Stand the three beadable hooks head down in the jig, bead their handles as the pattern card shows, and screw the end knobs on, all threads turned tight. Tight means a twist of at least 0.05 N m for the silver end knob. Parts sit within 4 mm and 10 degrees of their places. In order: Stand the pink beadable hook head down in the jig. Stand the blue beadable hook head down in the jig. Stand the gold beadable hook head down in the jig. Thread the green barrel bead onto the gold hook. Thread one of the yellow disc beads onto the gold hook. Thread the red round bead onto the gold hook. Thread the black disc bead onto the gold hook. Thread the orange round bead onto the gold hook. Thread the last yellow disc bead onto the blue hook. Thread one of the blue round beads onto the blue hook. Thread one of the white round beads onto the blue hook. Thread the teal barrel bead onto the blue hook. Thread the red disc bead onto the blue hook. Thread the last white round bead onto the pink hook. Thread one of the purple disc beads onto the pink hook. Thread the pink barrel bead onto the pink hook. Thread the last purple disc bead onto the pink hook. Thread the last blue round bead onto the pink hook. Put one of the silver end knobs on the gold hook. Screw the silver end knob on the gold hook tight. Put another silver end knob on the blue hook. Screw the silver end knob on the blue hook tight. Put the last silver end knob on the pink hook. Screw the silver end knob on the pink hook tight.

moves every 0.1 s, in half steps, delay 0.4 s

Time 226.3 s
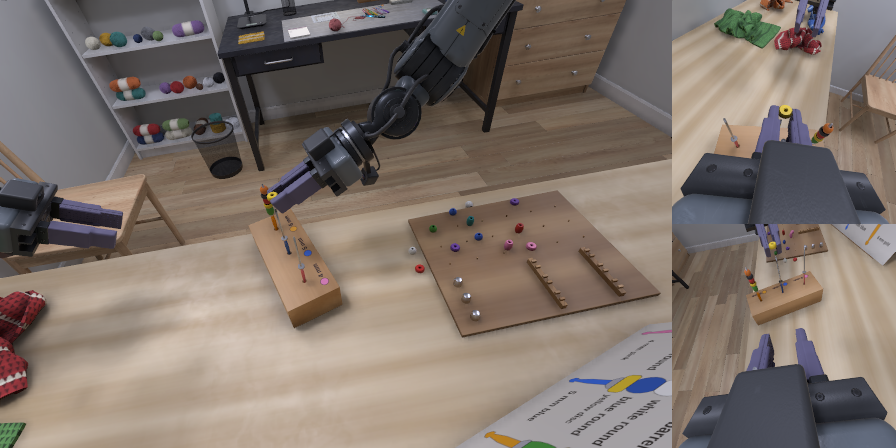C546 R413582332583552520524500403030e322479342 L469586346414541469466500594015e571495382

hold
hold
L498514497
L496526495
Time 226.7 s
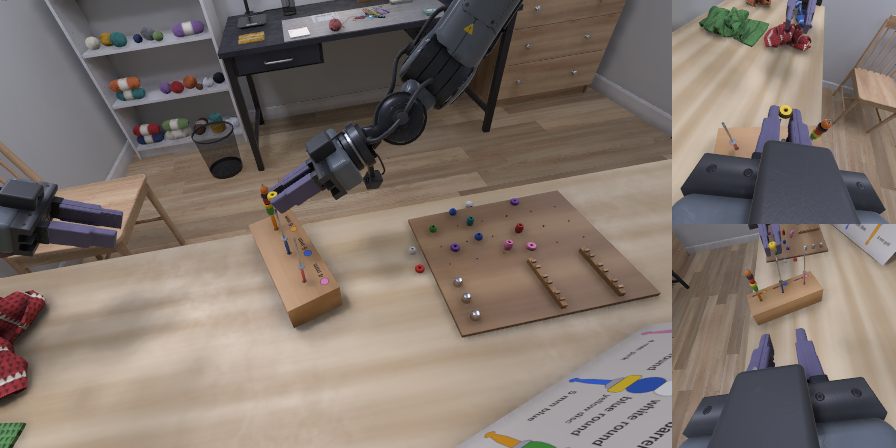C546 R413582332583552520524500403030e322479342 L469586346413542475472500596015e571494380

L498528497
L500528500
L500536500
L501546502
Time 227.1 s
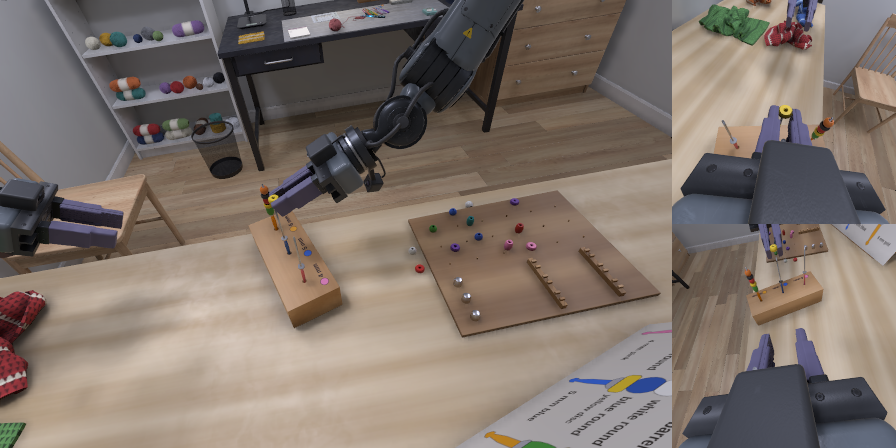C546 R414582332583552520524500403030e322479342 L468588345413542475473500596015e570495380

L500548500
L501548502
L501544502
L501536502500500500512
